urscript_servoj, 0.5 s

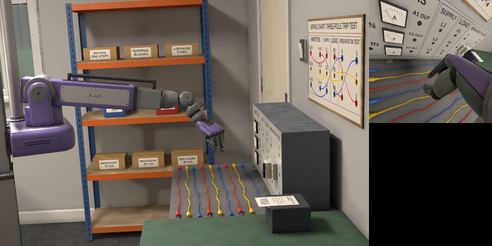R joints 11 82 76 -27 -52 64, 693 -177 924, 17 9 -98, 50 -87 1, 5, tips 15 30 121, 16 64 123, 6 36 87, -9 32 78, -18 32 70. Torso joints 697. Base. Camera -71 -1974 1391, 32 93 -18, 94 -34 -5
servoj([0.1930, 1.4287, 0.076, -0.4792, -0.9058, 1.1206])
rq_move(241)
set_thumb([0.015, 0.030, 0.121])
set_index([0.016, 0.064, 0.123])
set_middle([0.006, 0.036, 0.087])
set_ring([-0.009, 0.032, 0.078])
set_little([-0.018, 0.032, 0.070])
set_torso([0.697])
set_base([0.000, 0.000, 0.0000])

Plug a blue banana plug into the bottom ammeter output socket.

servoj([0.1533, 1.4042, 0.092, -0.5240, -0.9261, 1.2546])
set_little([-0.018, 0.033, 0.070])
